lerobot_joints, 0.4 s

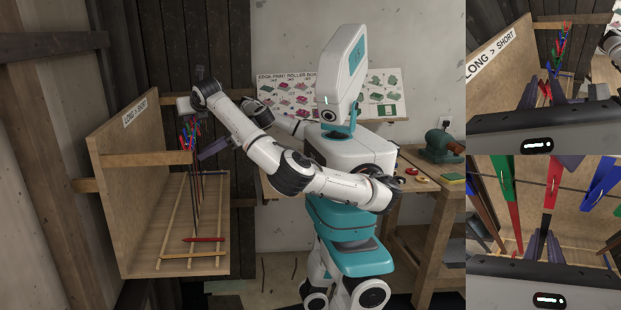R joints 113 26 -82 119 -124 102 90, 526 -85 1246, 86 -8 -50, -9 -100 0, 17. L joints 114 18 -73 64 -56 63 -20, 549 -93 1388, 23 -85 -48, -96 -27 2, 27. Torso joints 400. Base. Camera 499 900 1658, -8 -92 -39, -99 11 -5
{"right_j1.pos": 112.6, "right_j2.pos": 26.5, "right_j3.pos": -81.8, "right_j4.pos": 118.7, "right_j5.pos": -123.6, "right_j6.pos": 101.8, "right_j7.pos": 90.3, "right_grip.pos": 13, "left_j1.pos": 114.3, "left_j2.pos": 17.8, "left_j3.pos": -73.3, "left_j4.pos": 63.9, "left_j5.pos": -55.9, "left_j6.pos": 63.3, "left_j7.pos": -19.7, "left_grip.pos": 21, "t1.pos": 400.5, "forward.pos": 0.0, "left.pos": 0.0, "turn_left.pos": 0.0}

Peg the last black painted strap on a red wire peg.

{"right_j1.pos": 115.0, "right_j2.pos": 25.9, "right_j3.pos": -79.5, "right_j4.pos": 115.0, "right_j5.pos": -121.1, "right_j6.pos": 102.1, "right_j7.pos": 86.7, "right_grip.pos": 0, "left_j1.pos": 114.5, "left_j2.pos": 17.7, "left_j3.pos": -73.5, "left_j4.pos": 63.6, "left_j5.pos": -56.3, "left_j6.pos": 63.9, "left_j7.pos": -20.7, "left_grip.pos": 10, "t1.pos": 400.3, "forward.pos": 0.0, "left.pos": 0.0, "turn_left.pos": 0.0}
